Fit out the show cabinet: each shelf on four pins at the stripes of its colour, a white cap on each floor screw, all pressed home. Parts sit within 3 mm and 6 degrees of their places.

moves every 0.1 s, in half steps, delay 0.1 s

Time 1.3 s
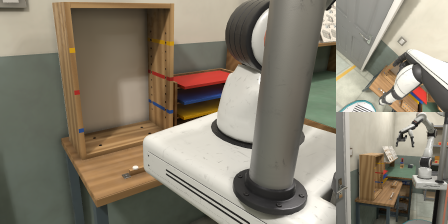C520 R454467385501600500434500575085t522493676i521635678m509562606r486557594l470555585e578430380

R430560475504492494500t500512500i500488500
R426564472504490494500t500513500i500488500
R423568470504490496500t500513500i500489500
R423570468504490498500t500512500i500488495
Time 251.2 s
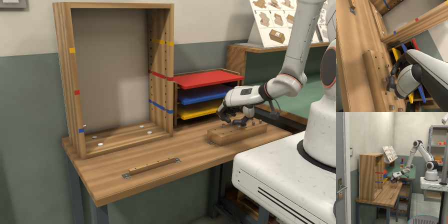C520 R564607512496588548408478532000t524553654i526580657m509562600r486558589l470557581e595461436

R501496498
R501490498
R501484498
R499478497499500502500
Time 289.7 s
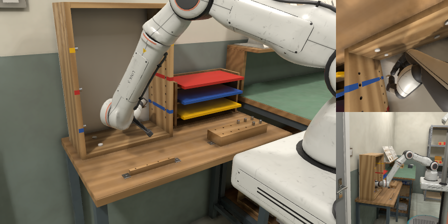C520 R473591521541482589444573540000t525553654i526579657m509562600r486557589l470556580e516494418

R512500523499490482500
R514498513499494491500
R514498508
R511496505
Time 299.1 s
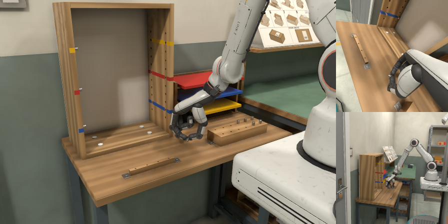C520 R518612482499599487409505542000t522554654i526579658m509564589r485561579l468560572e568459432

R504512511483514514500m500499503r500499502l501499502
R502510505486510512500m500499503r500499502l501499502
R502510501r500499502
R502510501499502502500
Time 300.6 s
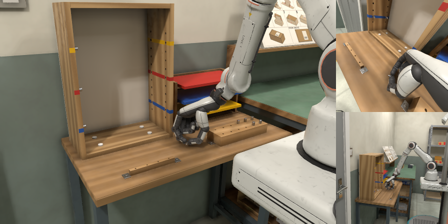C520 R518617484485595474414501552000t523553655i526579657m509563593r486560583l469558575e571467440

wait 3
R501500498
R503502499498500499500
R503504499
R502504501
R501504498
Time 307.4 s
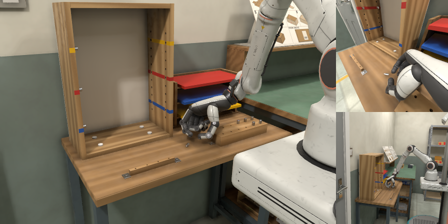C520 R525613488470582451415500553008t524546655i525588657m509562605r486557593l470556584e580478450

hold
R501500498
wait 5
R487502494500496500500
R476506490500492500500
R471508487500490500500
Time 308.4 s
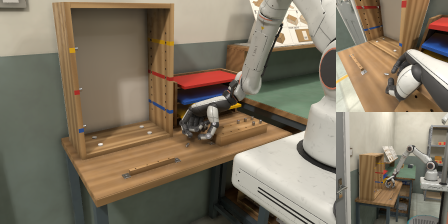C520 R524614488470582451415500552008t524546655i525588657m509562605r486557593l470556584e580478450

R474506489500492500500
R483508493
R495512496
R501512498
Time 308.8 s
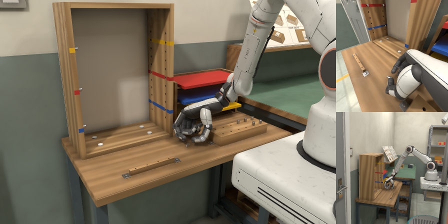C520 R519616486474582449412501547008t524546655i525588657m509562605r486557593l470556584e576480451

R501510498
hold
hold
hold
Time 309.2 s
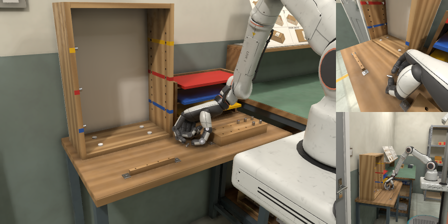C520 R519618485473582449412500547008t524546655i525588657m509562605r486557593l470556584e576482452

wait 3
R502500501
R502502501
R500504500
R500504500502500501500
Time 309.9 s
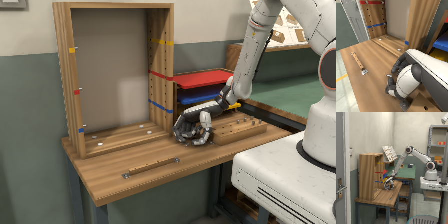C520 R519619486473582449412500547008t524546655i525588657m509562605r486557593l470556584e576482452

R501504498
R501504498
R501498498
hold
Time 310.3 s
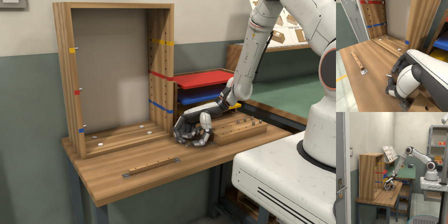C520 R519620486473582450412500547007t524546655i525588657m509562605r486557593l470556584e576483452

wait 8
R501500498
R501502498
R501504498498500499500
R501498498500500500500
hold
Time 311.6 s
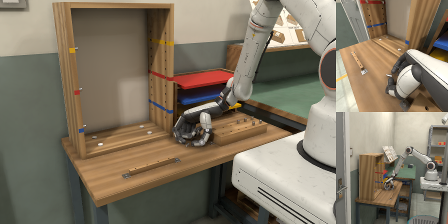C520 R519620486473582450412500547007t525546655i525587657m509562605r486557593l470556584e576483452

hold
hold
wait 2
R501500498498500499500
hold
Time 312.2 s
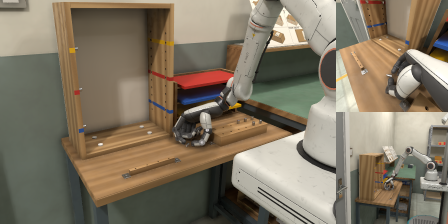C520 R519620486473582450412500547008t524546655i525588657m509562605r486557593l470556584e576483452

hold
R503496497499500502500
R505496498t500503500i500497500
Rt500505500i500495500
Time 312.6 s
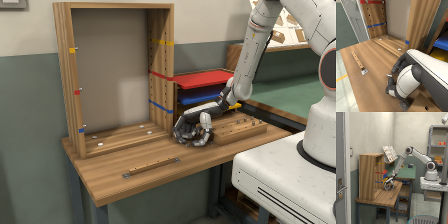C520 R519619486473582449412500547008t524546655i525588657m509562605r486557593l470556584e576483452

R501498498i500495500
Rt500503500i501495500
Rt500502500i501494500
Rt500503500i501494500
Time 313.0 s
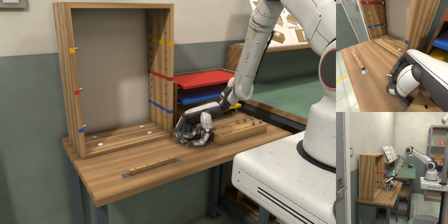C520 R519619486473582449412500547000t524551655i525583657m509562605r486557593l470556584e576483452

Rt500503500i500499500
Rt500499500i500499499
Rt500501499i500497498m500500498r500500499l500500499
Rm500500496r500500496l500500496
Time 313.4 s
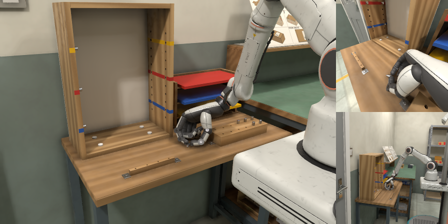C520 R519619486473582449412500547000t524552655i526580657m509562605r486557593l470556584e576483452

Rt500502499i500497499m500500495
Rm500500495r500500496l501501496
Rt500503499m500500495r499501496l501501497
Rm500500496l500501497
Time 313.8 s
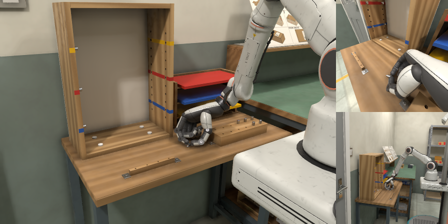C520 R519619486473582449412500547000t524552655i526578657m509562600r486557589l470556580e576483452

Rr499501497
R501498498
R501496498
R501494498
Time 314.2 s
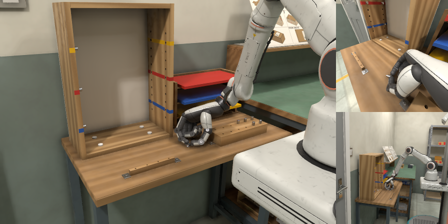C520 R519619486473582449412500547000t524552655i526578657m509562596r486558586l469557578e576483452

R501492498
R501490498
hold
hold
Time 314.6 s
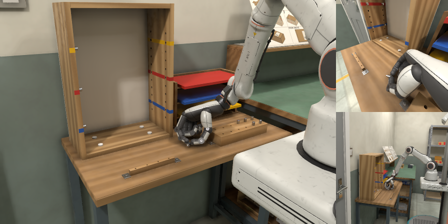C520 R519618485473582449412500547000t524552655i526578657m509562596r486558585l469557577e576482452

hold
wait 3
R500492500
R500484500
R501472498503502499500
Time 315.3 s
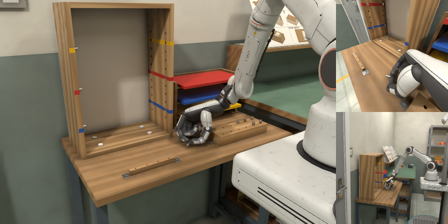C520 R519617486473582449412500547000t524552655i526578657m509562596r486558585l469557577e576482452

R501464498504504495500t501502499r500501500
R503468499512508488500
R505478498517510481500
R510480498521514476500
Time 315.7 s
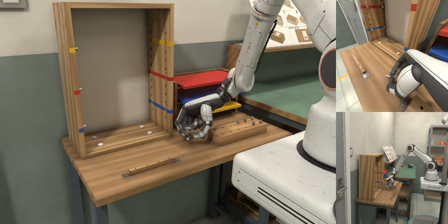C520 R520611486475585454414502550000t524552655i526578657m509562596r486558586l469557577e576474446

R514480502522516475500
R520480504523516473500
R523482508523514473500
R525482508523514473500
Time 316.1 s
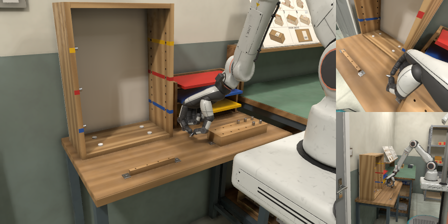C520 R523608487486594470421508561000t525552655i526578657m509562596r486558586l469557577e574461435

R528480510523514471500
R531478509522514470500
R533478510522514470500
R534480512522512470500
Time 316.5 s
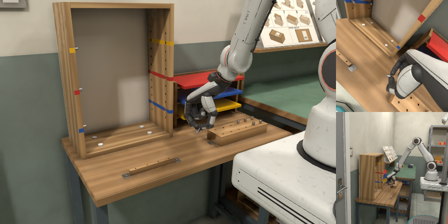C520 R531604490504599486431513572000t525552655i526578657m509562596r486558586l469557577e572452424

R535484511522512470500
R537486509522512470500
R538488508523514471500
R541492507523514471500
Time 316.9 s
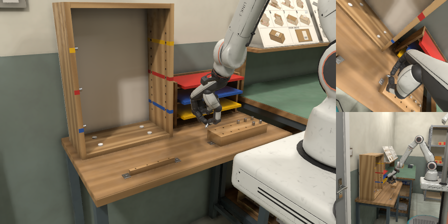C520 R539600493524597499442515580000t525552655i526578657m509562596r486558586l469557577e570448416

R539494506523512471500
R540496504523512471500
R538498503522514470500
R536498502522516470500
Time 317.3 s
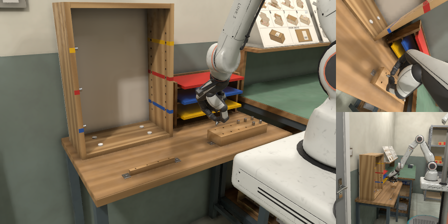C520 R549598495543589511454511588000t525552655i526578657m509562596r486558586l469557577e567448413

R532500501520516469500
R529502499520516469500
R523504501519516471500
R520506500519516471500
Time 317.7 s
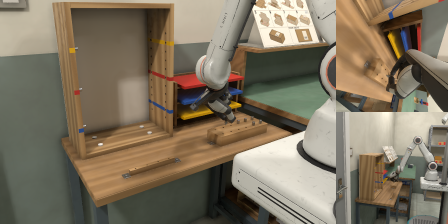C520 R558598496562576517468505595000t525552655i526578657m509562596r486558586l469557577e559452416

R513508499516514472500
R507510499514512478500
R503512499510508482500
R503512499505504489500
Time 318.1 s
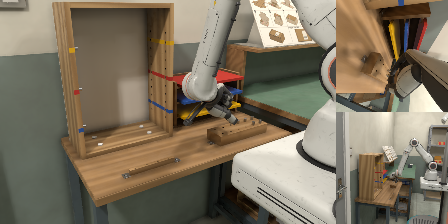C520 R561598496577562517479499598000t525552655i526578657m509562596r486558586l469557577e548460422

R503510499
R503508499
R500504500
hold
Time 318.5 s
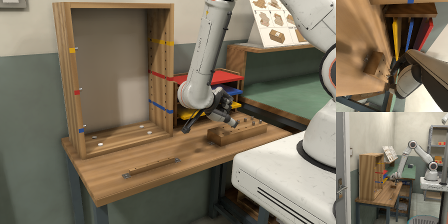C520 R562600495580557517481498598000t525552655i526578657m509562596r486558586l469557577e545465424

hold
hold
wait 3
R503508499496500500500
R502518501490500502500
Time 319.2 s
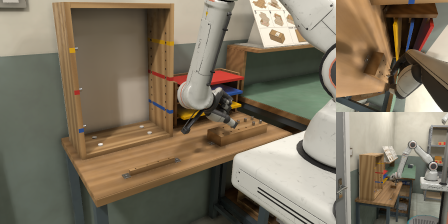C520 R562601496580557517481498598000t525552655i526578657m509562596r486558586l469557577e545465424

R502518501
R503510499
R503506499
R503504499
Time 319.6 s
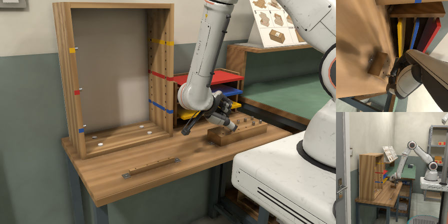C520 R562604496580559514481502598000t525552655i526578657m509562596r486558586l469557577e544466426

hold
hold
R501498498
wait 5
R501502498
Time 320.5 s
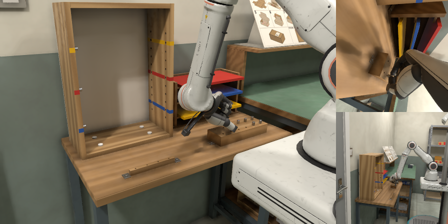C520 R562605496580559515481502598000t525552655i526578657m509562596r486558586l469557577e544467426

R503504499
R503504499
R500502500t499502499
R500500500t500501500i500499500
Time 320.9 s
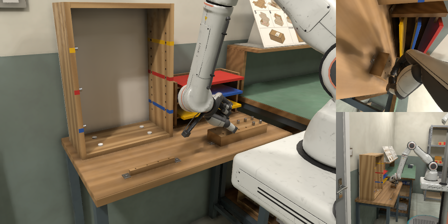C520 R562606496580559514481502598000t525552655i526578657m509562596r486558586l469557577e544467426

Rt500499500i500501500
Rt501498500i500502500
Rt501497500i500503500
Rt500495500i499507500m500500503r500499502l500499502
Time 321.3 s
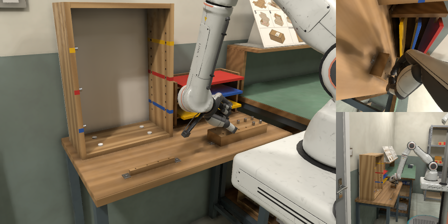C520 R562606496580559515481502598000t525550655i526579657m509562596r486558586l469557577e544468427

Rt500495500i499508500r500500503
Rm500501505r500501505l500500504
Rt500499500m500500503r500501504l501500502
Rm500500503r500500503l501500502
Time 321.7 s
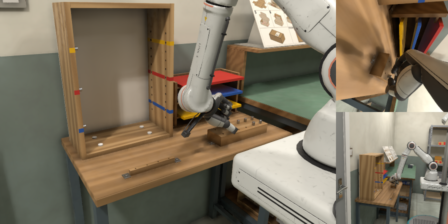C520 R562606496580559515481502598008t525545655i525587657m509562600r486559590l469556581e544468427

Rm500500503r500499502l501500502
Rm500500503r500499502l500500502
Rm500500503r500499502l500500502
R501490498
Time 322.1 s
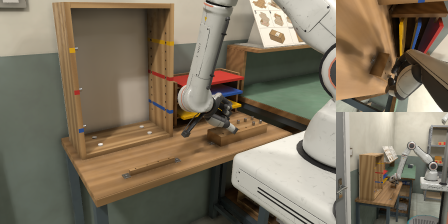C520 R562606496580559515481502598008t525546655i525588657m509562604r486558593l469556583e544468427

R501482498t500503500i500497500l501499501
R503476499501502503500t500502499i500497499m500500499r500500499l501499500
R503476497505506504500t500502500m499500500r500500501l501500501
R503482497513510510500t500501499i500498499r500500499l501500500
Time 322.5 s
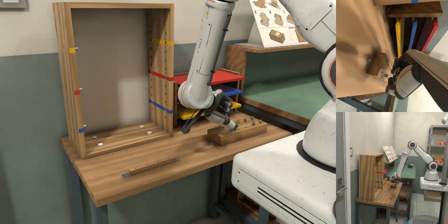C520 R562602496579560514482501598005t525548654i525586657m509562605r486557593l470555584e545465425

R503492497520512515500t500501499m500500497r500501497l500501497
R506496496521514518500t500499500i500499500m500500501r499500500l500499500
R506496496519514517500t500501500i500498500m500500498r500500499l500500499
R504496495516512513500t500500501i500500501m500500502r500500502l500500502
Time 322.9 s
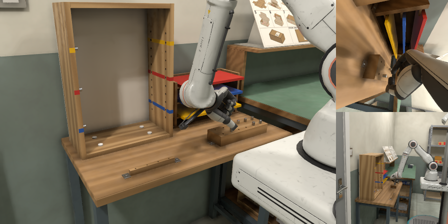C520 R562601495573567516492486599004t525548654i525584656m509561604r486557592l470555583e546464424

R503500497513508510500
R503504499507504505500i500501500
R503508499
R501508498
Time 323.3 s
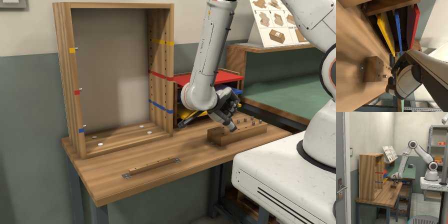C520 R562602495569570517498478597003t525548655i525585657m509561605r486557593l469556584e545464424

R501504498500500500500
hold
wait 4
R502508501
R502516501502500501500
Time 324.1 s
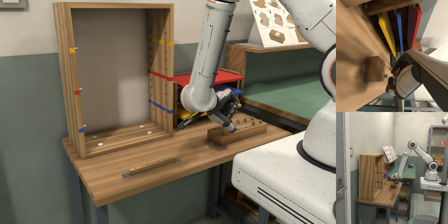C520 R562603495569570517498478598004t525548655i525585657m509561605r486558594l469556584e545465424

R501516498
R502512496
R501506498
R503504499
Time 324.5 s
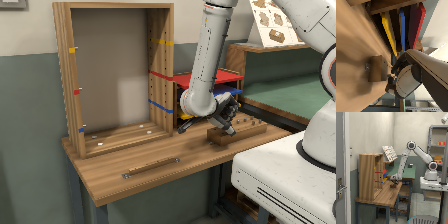C520 R562606495569570517498477597004t525548655i525585657m509561605r486558594l469556584e543468426

hold
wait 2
Rt499505500i500495500
hold
Rt500505500i501495500
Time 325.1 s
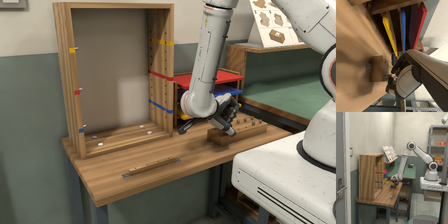C520 R562607495569570518498477597002t525549655i525584657m509561605r486558594l469556584e543468427

Rt500504500i500495500
Ri500500499
Rt500499499i500498499
Rm500500498r500500498l501500498
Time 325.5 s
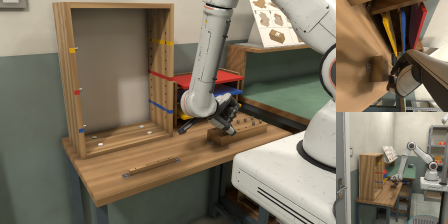C520 R562607495569570518498477597000t524554655i526581657m509561605r486558594l469556584e543468426

Rt501500499i501497499m500500496r500500497l501500497
Rr500500496
Rm500500497l500500498
Rt500501500
